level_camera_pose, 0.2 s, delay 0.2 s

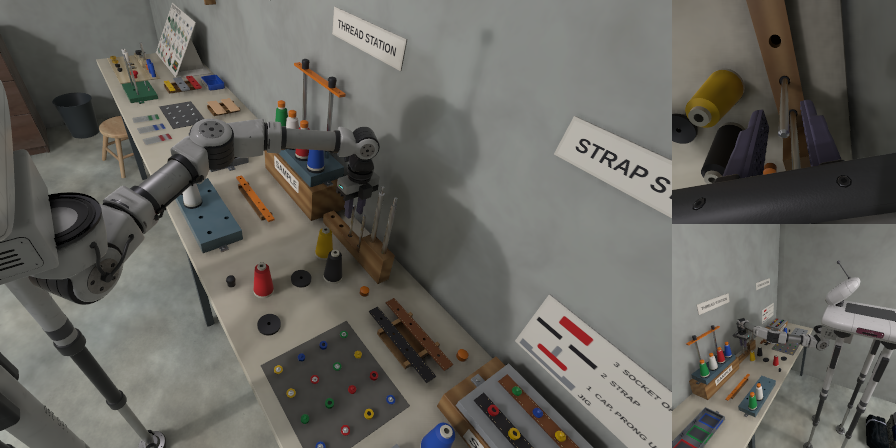R 105 695 835, -1 100 0, 84 1 54, 30. Base. Camera 830, 5 67 74, 100 -8 0
R526674459499600500584501554030 B500500500

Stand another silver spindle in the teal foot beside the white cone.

R526675459499600500584501554000
